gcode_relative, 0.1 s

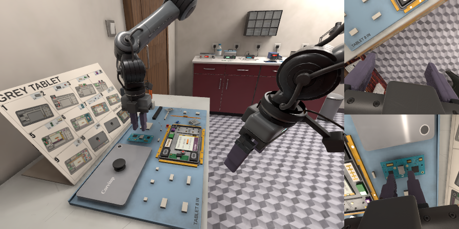R 419 7 73, 0 0 -100, 99 -13 0, 23. L 110 214 138, 18 -21 -96, -77 -64 0, 94. Base. Camera 254 511 395, 7 -88 -47, -100 -8 -1

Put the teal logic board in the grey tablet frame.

T1 G91 G1 X-0.1 Y-0.3 Z-8.7
